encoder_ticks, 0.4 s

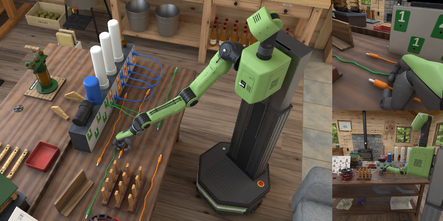R joints 30 12 59 -45 55, 694 -287 805, 35 30 -89, 67 -74 1, 9, tips 18 29 106, 18 64 108, 6 43 74, -10 41 66. Torso joints 726. Base. Camera 1115 662 2345, -39 -51 -76, -80 61 0
2395,2186,2719,1533,2676,9,18,29,106,18,64,108,6,43,74,-10,41,66,726,0,0,2048

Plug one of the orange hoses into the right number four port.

2412,2183,2669,1554,2677,9,17,29,106,18,64,108,6,43,74,-10,41,65,726,0,0,2048
